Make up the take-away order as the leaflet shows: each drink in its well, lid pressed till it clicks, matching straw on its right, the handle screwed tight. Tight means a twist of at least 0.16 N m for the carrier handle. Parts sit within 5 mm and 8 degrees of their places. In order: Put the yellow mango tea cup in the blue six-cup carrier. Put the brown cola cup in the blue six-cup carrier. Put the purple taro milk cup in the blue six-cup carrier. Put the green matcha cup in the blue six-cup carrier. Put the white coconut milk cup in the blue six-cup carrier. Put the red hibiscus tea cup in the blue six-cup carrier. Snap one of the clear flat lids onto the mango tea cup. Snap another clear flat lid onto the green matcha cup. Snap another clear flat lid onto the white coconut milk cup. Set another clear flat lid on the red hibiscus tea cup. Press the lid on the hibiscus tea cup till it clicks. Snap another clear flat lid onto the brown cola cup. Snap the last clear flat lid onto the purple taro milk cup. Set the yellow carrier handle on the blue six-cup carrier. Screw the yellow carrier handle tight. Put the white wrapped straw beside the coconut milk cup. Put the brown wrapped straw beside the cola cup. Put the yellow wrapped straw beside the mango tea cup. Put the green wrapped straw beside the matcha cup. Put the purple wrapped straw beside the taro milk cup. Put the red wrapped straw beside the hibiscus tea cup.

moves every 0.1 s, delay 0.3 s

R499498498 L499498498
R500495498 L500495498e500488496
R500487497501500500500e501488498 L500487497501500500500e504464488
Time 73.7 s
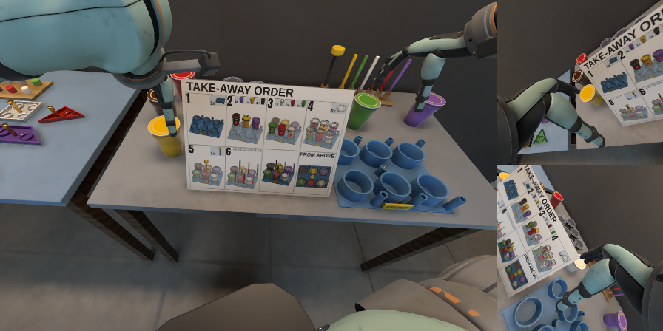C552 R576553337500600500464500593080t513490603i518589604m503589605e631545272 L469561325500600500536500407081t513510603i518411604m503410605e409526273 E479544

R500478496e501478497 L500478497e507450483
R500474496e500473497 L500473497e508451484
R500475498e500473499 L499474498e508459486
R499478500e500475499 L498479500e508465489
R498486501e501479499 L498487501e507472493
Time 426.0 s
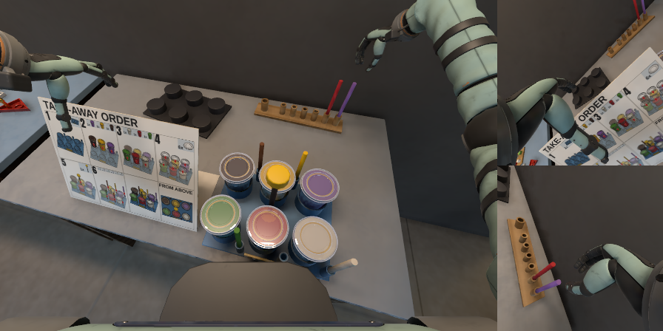C556 R586586394500600500474500596027t513519605i520559605m505559605e599559301 L428567327500600500476500403081t513524595i518398596m503397597e372529250 E500552

R500526499
R500522498
R501516498
R500510498
R500505498
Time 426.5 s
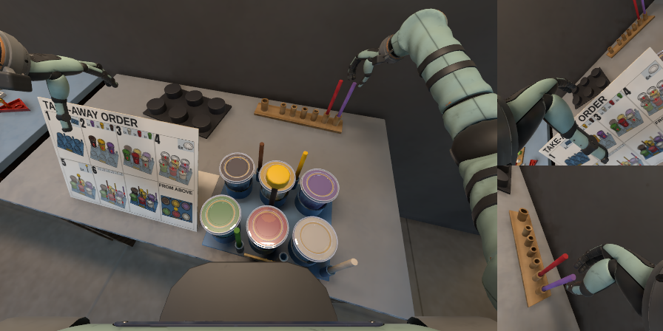C556 R586599394500600500474500596027t513519605i520559605m505559605e599565300 L428567327500600500476500403081t513524595i518398596m503397597e372529250 E500552

hold
R500498499
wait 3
Rt500507500i500496500m500495500
hold
Ri500496500m500494500
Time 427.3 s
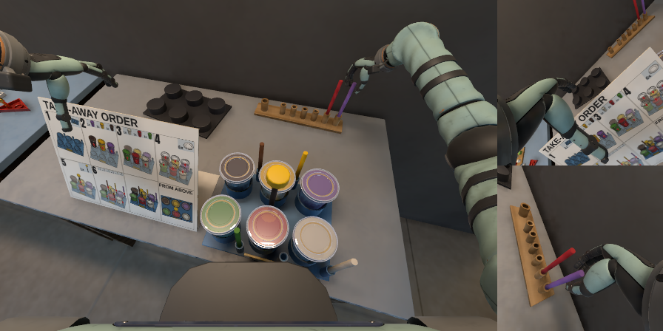C556 R586603394500600500474500596027t513519605i520559605m505559605e599568299 L428567327500600500476500403081t513524595i518398596m503397597e372529250 E500552

Rt500505500i500495500m500494500
Rt500505500m500494500
Rt500505500i500495500m500494500
Rt500505500i500495500m500494500
Rt500505500i500495500m500494500
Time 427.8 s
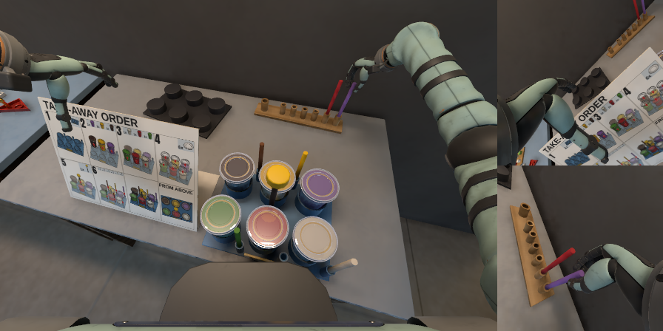C556 R586603394500600500474500596012t513527605i520553605m505551606e599568299 L428567327500600500476500403081t513524595i518398596m503397597e372529250 E500552

Rt500500499i500495500m500500499
Rt500503499i500499500m500497499
Rt500504499
Rm500497499
hold
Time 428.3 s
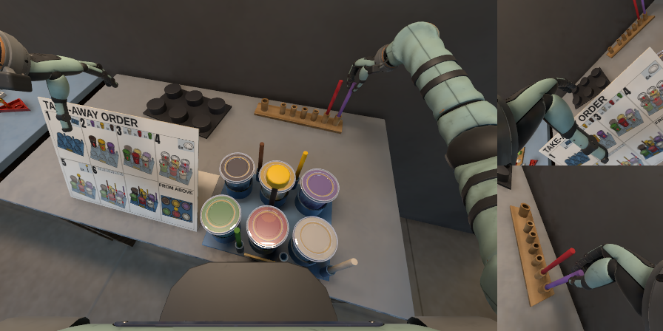C556 R586603394500600500474500596006t513529605i520548606m505548606e599568299 L428567327500600500476500403081t513524595i518398596m503397597e372529250 E500552

R500492498
R500480498
R500467498501500500500
R500457497
R496458486500497500500
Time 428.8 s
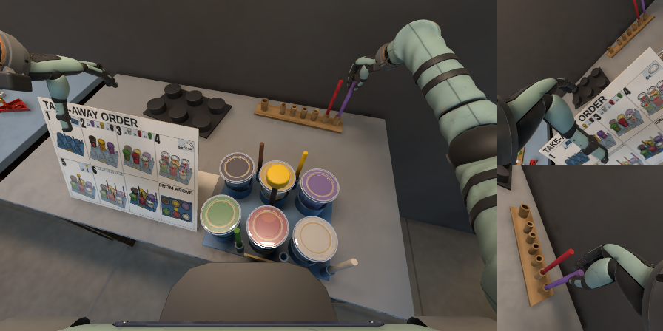C556 R586601394500600500474500596006t513530605i520549606m506547606e599567299 L428567327500600500476500403081t513524595i518398596m503397597e372529250 E500552

R491469469500493500500
R488481456500491500500
R487489451499490500500
R487493450499490500500
R486494450499490501500
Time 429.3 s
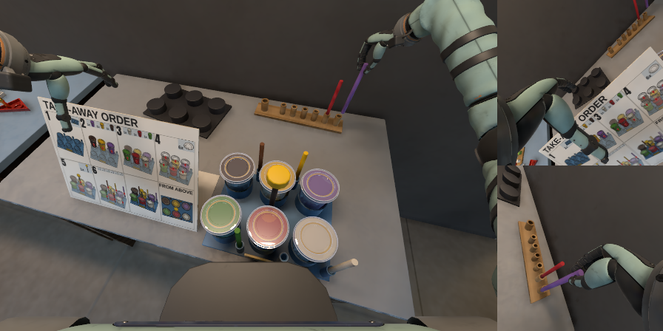C556 R583583385500600501468499595006t513530605i520549606m506547606e605562297 L428567327500600500476500403081t513524595i518398596m503397597e372529250 E500552

R485494450498490501500
R485495450498490501500
R485495451499490501500e517498475
R485494450499490501500e515496476
R485494450498490501500e515493476
